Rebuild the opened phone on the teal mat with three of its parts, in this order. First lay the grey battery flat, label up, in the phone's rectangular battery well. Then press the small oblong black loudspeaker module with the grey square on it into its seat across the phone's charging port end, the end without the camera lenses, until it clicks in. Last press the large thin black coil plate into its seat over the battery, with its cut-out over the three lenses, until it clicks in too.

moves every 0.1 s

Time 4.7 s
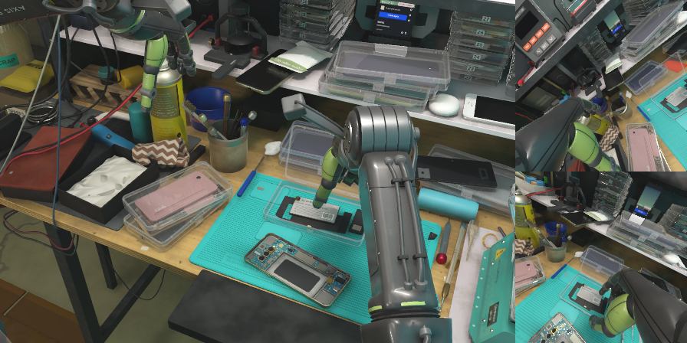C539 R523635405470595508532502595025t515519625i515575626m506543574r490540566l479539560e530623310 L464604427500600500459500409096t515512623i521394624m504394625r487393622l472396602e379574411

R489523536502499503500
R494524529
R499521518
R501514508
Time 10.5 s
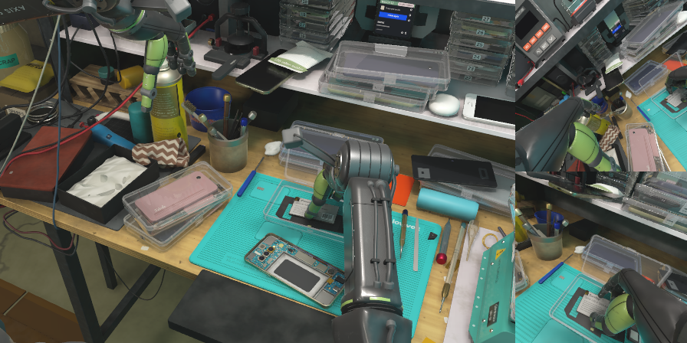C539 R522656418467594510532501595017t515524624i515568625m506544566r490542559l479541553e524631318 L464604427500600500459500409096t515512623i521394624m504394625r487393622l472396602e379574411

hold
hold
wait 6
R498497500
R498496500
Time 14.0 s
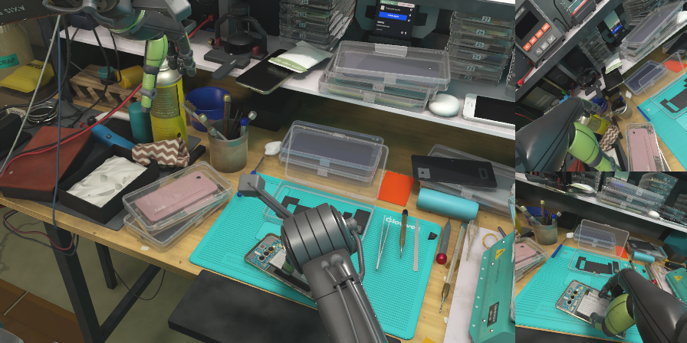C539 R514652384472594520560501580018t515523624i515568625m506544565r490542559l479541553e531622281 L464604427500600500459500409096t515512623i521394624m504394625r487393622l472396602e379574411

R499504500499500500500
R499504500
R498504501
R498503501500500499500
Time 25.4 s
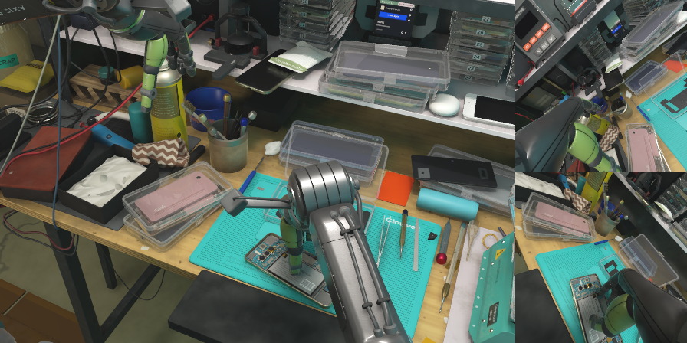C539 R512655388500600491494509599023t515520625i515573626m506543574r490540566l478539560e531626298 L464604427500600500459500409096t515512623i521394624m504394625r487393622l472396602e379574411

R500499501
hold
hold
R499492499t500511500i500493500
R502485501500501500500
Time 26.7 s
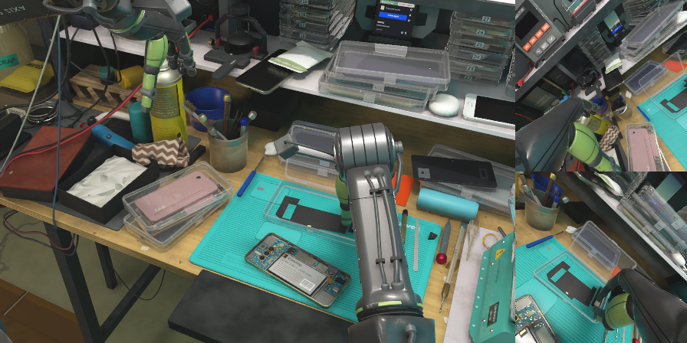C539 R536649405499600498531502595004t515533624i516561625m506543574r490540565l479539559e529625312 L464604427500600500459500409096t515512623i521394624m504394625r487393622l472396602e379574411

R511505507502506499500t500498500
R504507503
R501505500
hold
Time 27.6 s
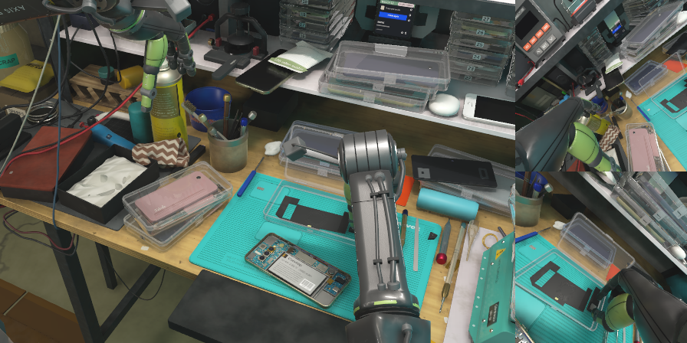C539 R539653407500600500537500593007t515531624i516563626m506544574r490540566l479539560e528627313 L464604427500600500459500409096t515512623i521394624m504394625r487393622l472396602e379574411

R498505499500501500500
R498505499
R498504499
R498503499
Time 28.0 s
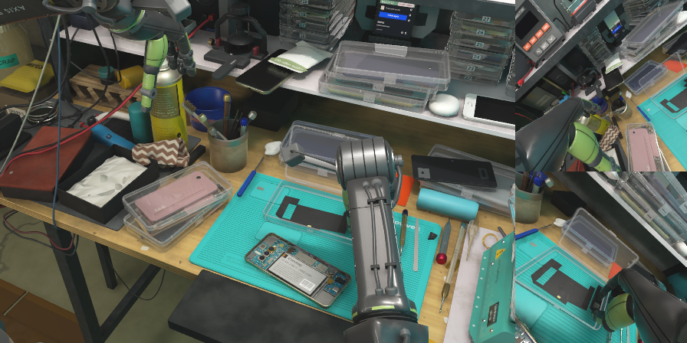C539 R539655407500600500537500593007t515531624i516563626m506544574r490540566l479539560e528628312 L464604427500600500459500409096t515512623i521394624m504394625r487393622l472396602e379574411

R499502500
R499502500
R499502500
R499502499
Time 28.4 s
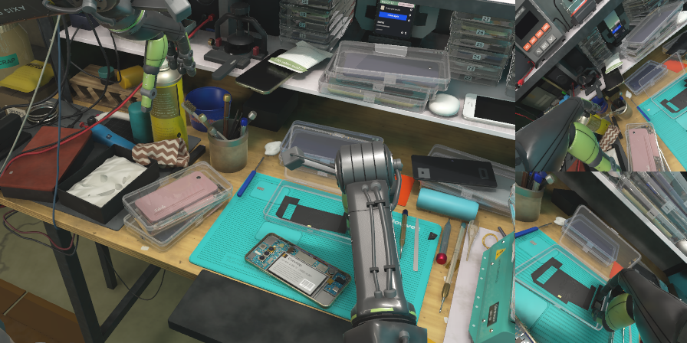C539 R539657407500600500537500593007t515531624i516563626m506544574r490540566l479539560e528629312 L464604427500600500459500409096t515512623i521394624m504394625r487393622l472396602e379574411

R499502499
R499502499
R499498499
hold
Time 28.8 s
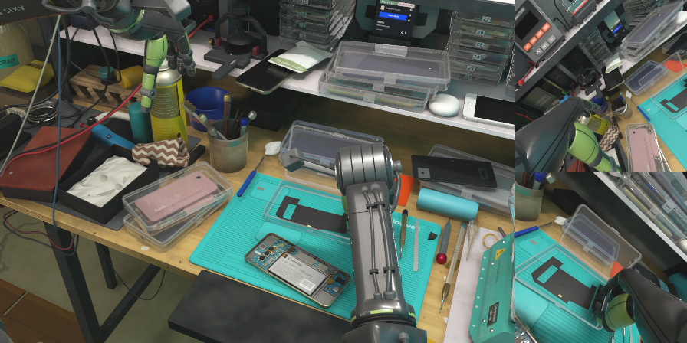C539 R539657407500600500537500593007t515531624i516563626m506544574r490540566l479539560e528629311 L464604427500600500459500409096t515512623i521394624m504394625r487393622l472396602e379574411

R499499500i499500500
hold
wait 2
Rt500504500i501495500
hold
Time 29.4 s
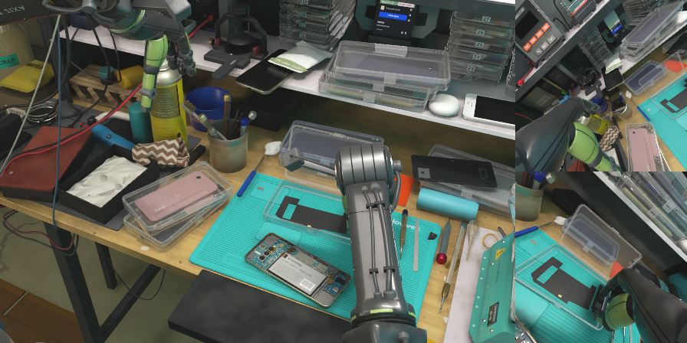C539 R539657407500600500537500593005t515533624i516561626m506544574r490540566l479539560e528629312 L464604427500600500459500409096t515512623i521394624m504394625r487393622l472396602e379574411

Rt500504500i501494500
Ri500496498
Rt501507498i501492497m500500498r500500498l500500498
Rm500500497r500500497
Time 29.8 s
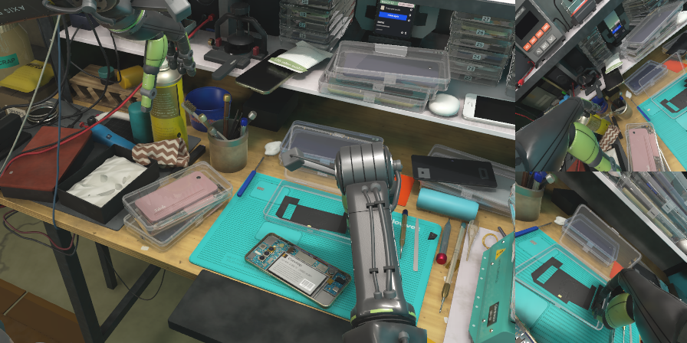C539 R539657407500600500537500593000t515535624i516556625m506544573r490540565l479539558e528629312 L464604427500600500459500409096t515512623i521394624m504394625r487393622l472396602e379574411

Rt501507498i501493499m500500497r500500497l501500497
Rt500506498i501493498m500500497r500500497
Rt500506498i501493497m500500497r500500497l501501498
R499501499t500508498i501492497m500500497r500500497l500500498
Rt501509497i502491496m500500497r500500497l500500498
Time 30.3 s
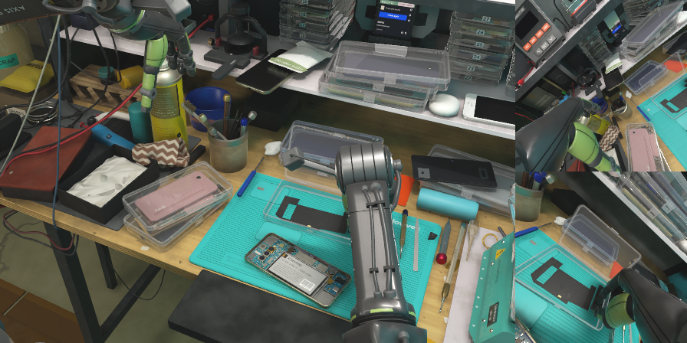C539 R539657407500600500537500593000t515537623i516555625m506544569r490540561l479540555e528629312 L464604427500600500459500409096t515512623i521394624m504394625r487393622l472396602e379574411

Ri502490496m500500497r500501497l500500498
Rt501509497m500500497l500501498
Li499500500m500507500r500502500
Rm500501498r500501498l500501498 Li497500500m500533494r500520501l501508504
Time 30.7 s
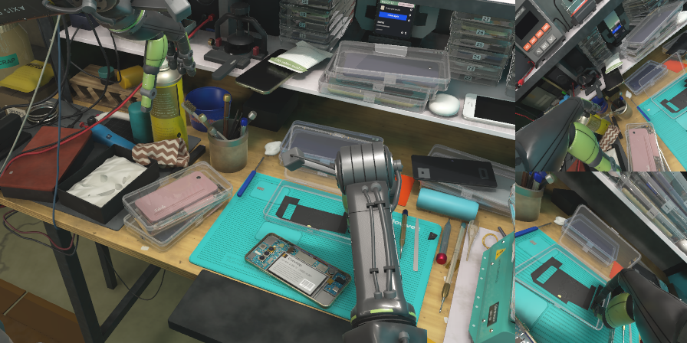C539 R539657407500600500537500593000t516538623i517555625m506544565r490541558l478541553e528629312 L464604427500600500459500409096t515512623i521394624m504396625r487394622l472396602e379574411

Li495500500m501555473r501551487l503537506
Lm502549457r502561457l507561486
Rm500500499r499502499l500501499 Li497500500m501525462r502539448l506551460
Lr502513465l504524457
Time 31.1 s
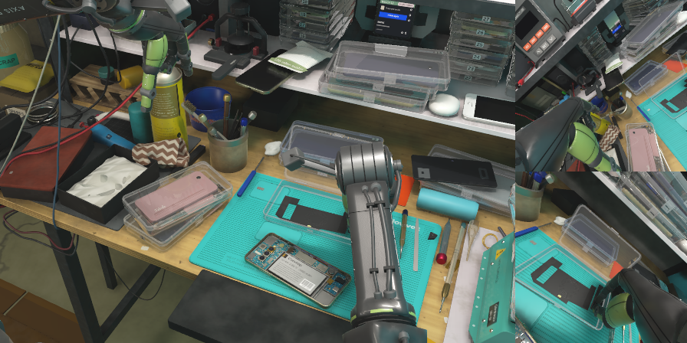C539 R539657407500600500537500593000t516538623i517555625m506545564r490542556l478541551e528629312 L464604427500600500459500409072t515512623i516396624m506455584r489459581l479458588e379574411

Lm501502493r501501488
Lm501500495
Lt500495501i500509501r500499496l500499495
R498500500 Lt500488501i500516500m500500498
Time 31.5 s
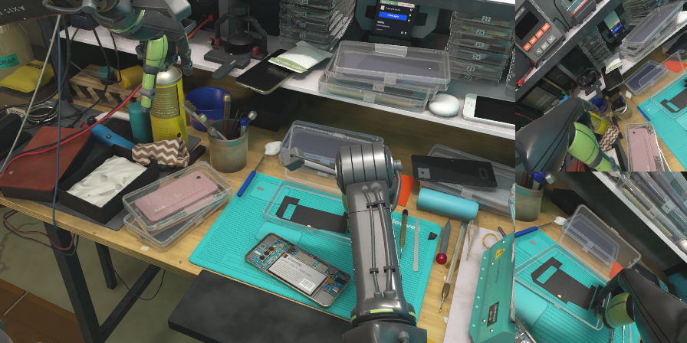C539 R539657407500600500537500593000t516538623i517555625m507545563r490543556l478542550e528629312 L464604427500600500459500409069t515511623i515398625m507456575r490460568l479462562e379574411

R498499500 Lt500486501i500515496
R499498500 Lt500488497i500514486
R499496499 Lt500490491i501512484
R499493499 Lt500488483i501510489
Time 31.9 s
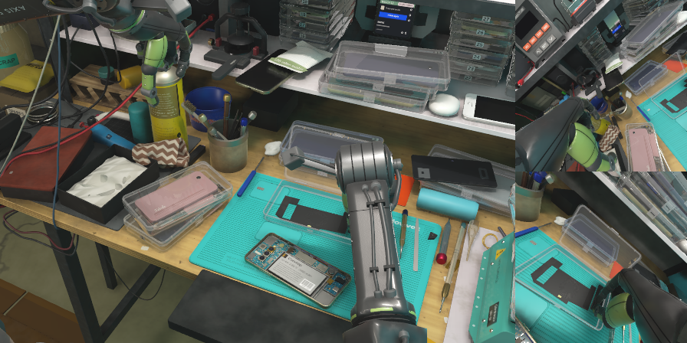C539 R539656407500600500537500593000t516538624i517555625m507545563r490543556l478542550e528629312 L464604427500600500459500409039t515493621i516421612m506457575r490460566l479461560e379574411

R499491500 Lt500490486i501509496
R499488500 L499498497501503497500t501489491i501503499
R498485500 L500497495502506493500t500498500i501502499
R497479499501501501500 L501497493504510490500t500493498i501508497m500500498r500500498l500500498
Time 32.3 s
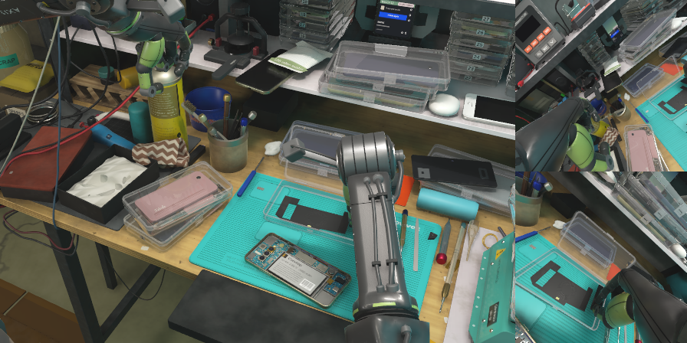C539 R539652407500600500537500593000t516537624i517555625m507545563r490543556l478542550e528627313 L465603426505600501456503410024t516481607i517428607m506457575r490460566l479461560e377575412

R496475498502501504500 L502496490505512488500t501497499i500502500m500500499r500500501l501500500
R493473495505500510500 L502496489504513486500t501497499r500500501
R490475494507500515500 L503497490504513486500i500498501m500500501l500500501
R489480493507500518500 L503497490505514486500t500497499i501505499m500500499r500500499l500500499
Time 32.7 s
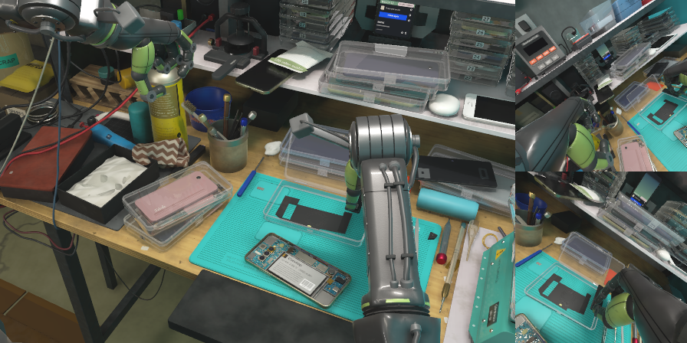C539 R535642406486599507538499592000t516537624i517555625m507545563r490543556l478542550e529625311 L467602423524597506442519421019t517477607i517430607m506457574r490460566l479461560e368580415

R489483493507500518500 L503497490505514487500t500499500i500500501m500500501r499500500l500500499
R489485493508500518500 L502497491504513486500i499498501l501500500
R488485493508500517500 L503496490504513486500m500500501r500500501l500500501
R488486493508500517500 L503497490505513486500
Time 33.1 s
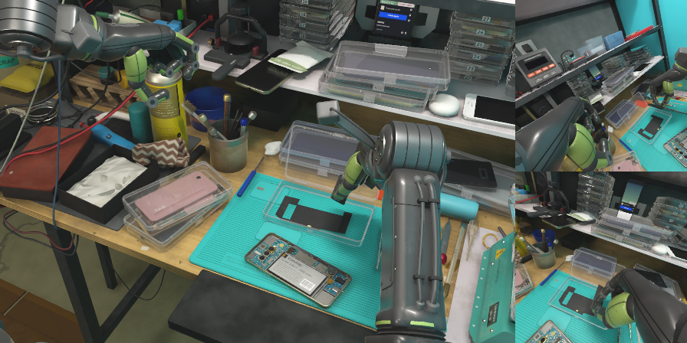C539 R530635403461590517538499592000t515537624i517555625m507545563r490543556l478542550e530627306 L470601419544589506433538436018t517476607i517430608m506457574r490460566l479461560e359588417

R488486493508501518500 L503497491505513486500
R488487493508501518500 L503497491504513486500
R488486494508500517500 L502497491504513487500
R488487494507500517500 L502498491505513487500
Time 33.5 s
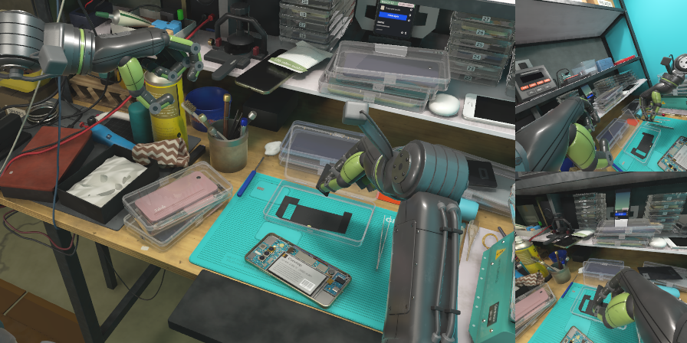C539 R524629401439575527539499592000t515537624i517555625m507545563r490543556l478542550e529630301 L472599415562579503432555453018t517476607i517430608m506457574r490460566l479461560e353597418

R487487493507500518500 L503498491505513486500
R487487493508500518500 L504498492504513486500
R487487494508500517500 L504497492504514486500
R487487494508500517500 L503497491505514486500
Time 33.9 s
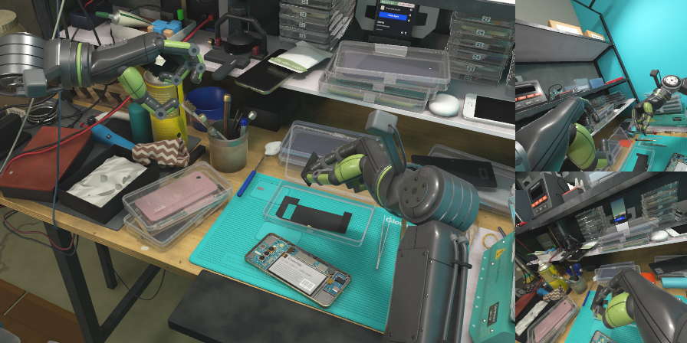C539 R519623399422553534540499592000t515537624i517555625m507545563r490543556l478542550e526636297 L475598411576565494437572471018t517476607i517430608m506457574r490460566l479461560e350604417

R487487494508500517500 L503498492505513486500
R487488494508500518500 L504498492505513486500
R487488494508500518500 L505498492504513486500
R486487494508500518500 L506498491504513486500
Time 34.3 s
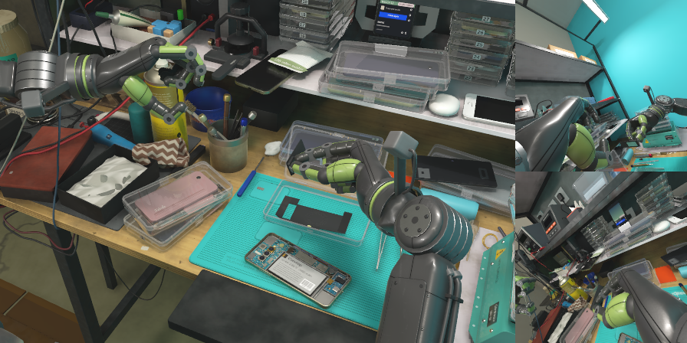C539 R513617396412527539541499591000t515537624i517555625m507545563r490543556l478542550e522643294 L478597407585549483449585488018t517476607i517430608m506457574r490460566l479461560e350606417

R486487494508500517500 L506499491505513487500
R486488494508500517500e485518495 L508500490505514487500
R485488494508500517500 L510501489504514486500
R485487494508500518500 L516506486504512487500
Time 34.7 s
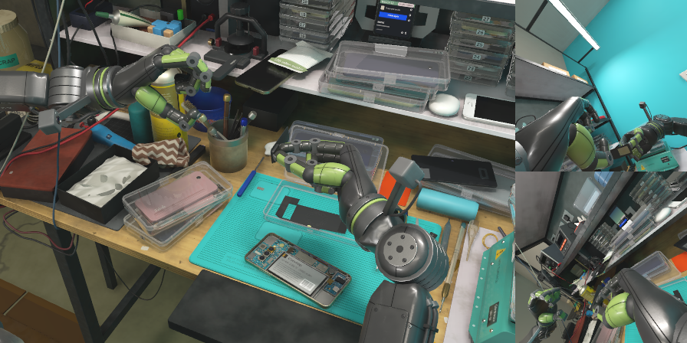C539 R507611394409498541541500591000t515537624i517555625m507545563r490543556l478542550e515651292 L482596403589533469466594504018t517476607i517430608m506457574r490460566l479461560e358604417

R486488495508500517500 L521512484504510490500
R488490496506500513500 L522514485502506494500
R491492497505500510500 L520513489
R494495498 L511508494500500499500
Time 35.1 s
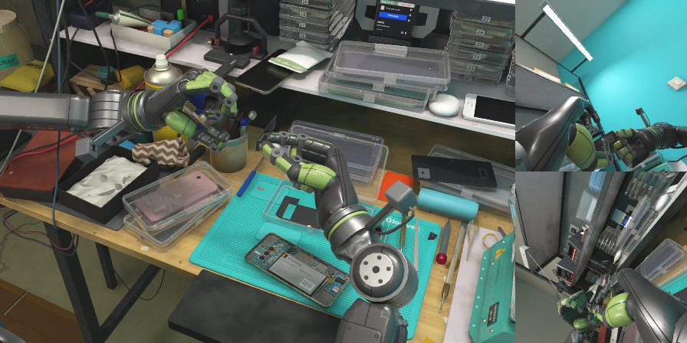C539 R503606392412476540541500591000t515537624i517555625m507545563r490543556l478542550e508658292 L492602397588526461476597510018t517476607i517430608m506457574r490460566l479461560e371610415

hold
R498498499500500500500
hold
hold
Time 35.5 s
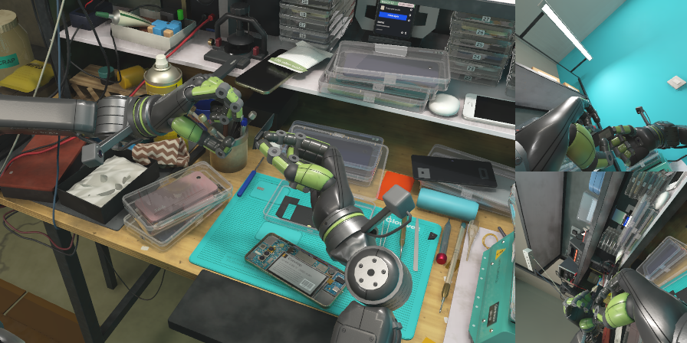C539 R502605392412474540541500591000t515537624i517555625m507545563r490543556l478542550e507659292 L493603397589526461476597510018t517476607i517430608m506457574r490460566l479461560e372610415

hold
R499499500 L498498499
R499499500 L498497499
hold
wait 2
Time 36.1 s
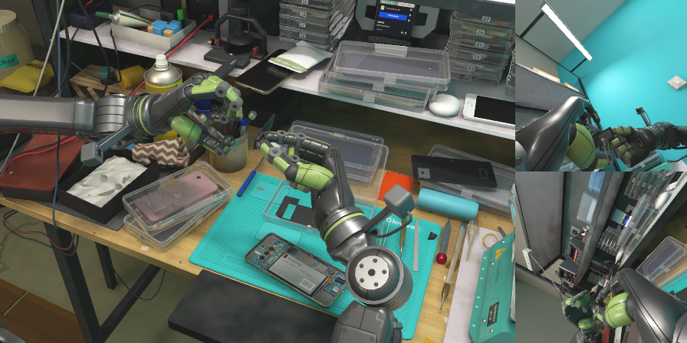C539 R502605392412474540541500591000t515537624i517555625m507545563r490543556l478542550e507659292 L493603397589526462476597510018t517476607i517430608m506457574r490460566l479461560e371610415

L500500499500501499500
L504501499501501497500
L512503497501502494500
L518504495501503492500
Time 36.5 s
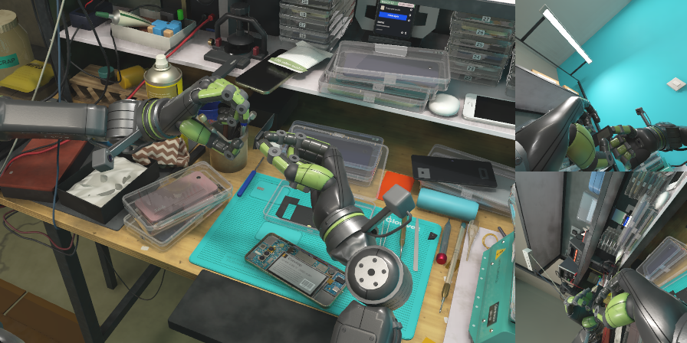C539 R502605392412474540541500591000t515537624i517555625m507545563r490543556l478542550e507659292 L496604396589521459483598512018t517476607i517430608m506457574r490460566l479461560e375612414

L516503495501502494500
L509500496
L503499497
L501499499
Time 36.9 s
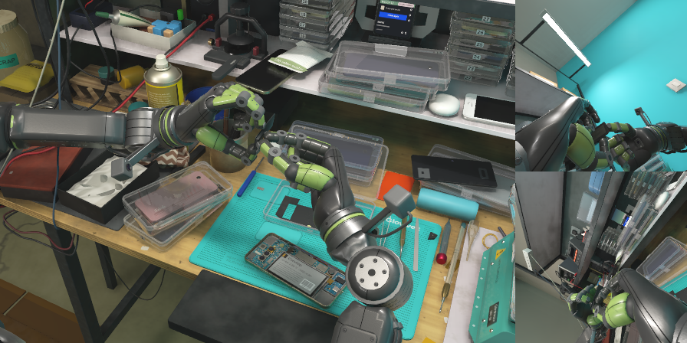C539 R502605392412474540541500591000t515537624i517555625m507545563r490543556l478542550e507659292 L501604395589518459486598513018t517476607i517430608m506457574r490460566l479461560e382614411

L500500499
hold
L499499499
hold
Lt501495500i501505500
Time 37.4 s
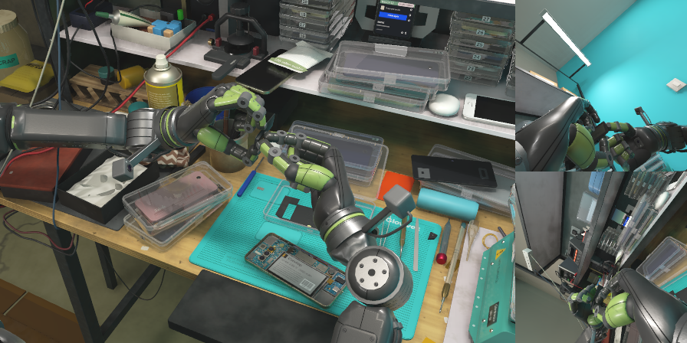C539 R502605392412474540541500591000t515537624i517555625m507545563r490543556l478542550e507659292 L501604395589518459486598513018t517476607i517430608m506457574r490460566l479461560e383614411

hold
Lt500496500i500505500
Li501505500
Lt500499500i500501500
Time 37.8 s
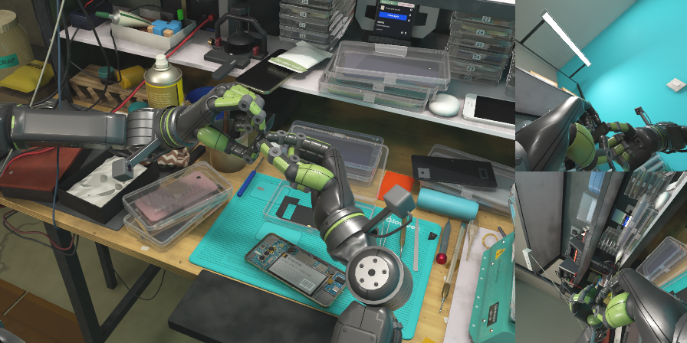C539 R502605392412474540541500591000t515537624i517555625m507545563r490543556l478542550e507659292 L501604395589518459486598513010t517472607i518436608m506457574r490460566l479461560e383614411

Lt500502499i500502499r500500499l500500499
Lt500499498i500503498m500500497r500500497l500500498
Li501504498l501500497
Lt500497499i501505498m500500497r500500497
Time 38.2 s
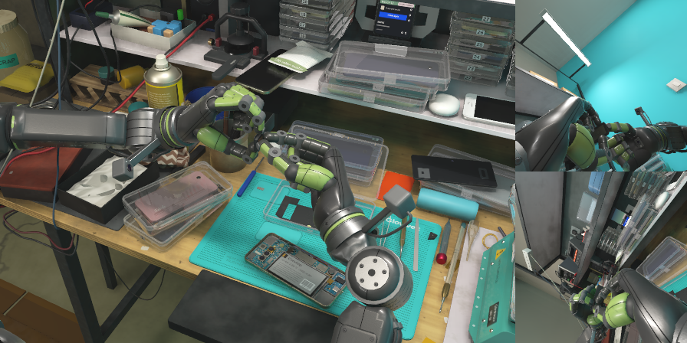C539 R502605392412474540541500591000t515537624i517555625m507545563r490543556l478542550e507659292 L501604395589518459486598513010t517472606i518437607m506457572r490460564l479461558e383614411

Lm500500497r500500497l501499497
Lt500497499m500500497r500500497
Lt500497499m500500497r500500497l500500498
Li500504500m500500497r500500497l500500498
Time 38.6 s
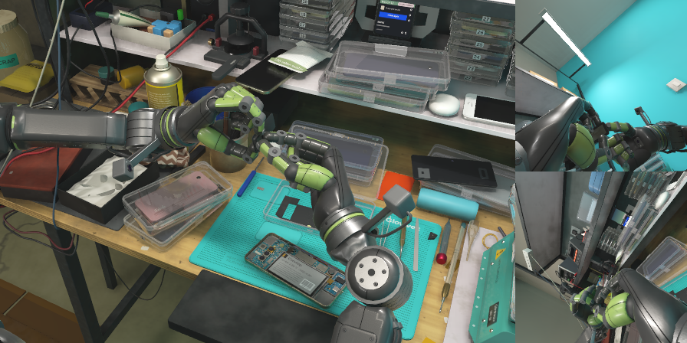C539 R502605392412474540541500591000t515537624i517554624m507545563r490543556l478542550e507659292 L501604395589518459486598513008t518470607i518438607m506457568r490460560l479460555e383614411

Lt500497498m500500497r500499498
hold
Lm500499498r500499499l500499499
hold
hold
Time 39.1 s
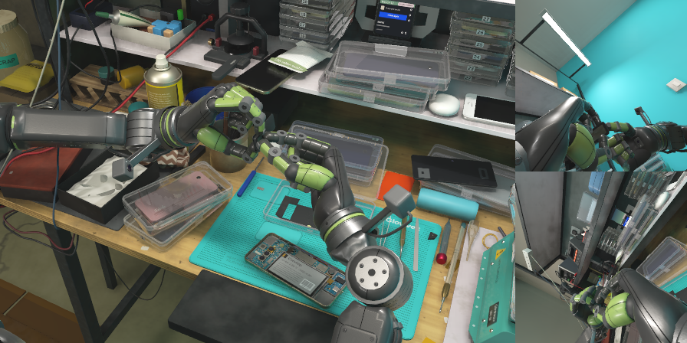C539 R502605392412474540541500591000t515537624i517554625m507545563r490543556l478542550e507659292 L501604395589518459486598513008t518470607i518438608m506456564r490459558l478459553e383614411

Rt501506498i501493498r500499501l500499501 Lr499499499
Rt500494500i499507500m500499504r500498504l500500503
Rt500479501i498522501m500497507r500498507l501498504
Rt500475501i498527501m500499506r500498508l501498504
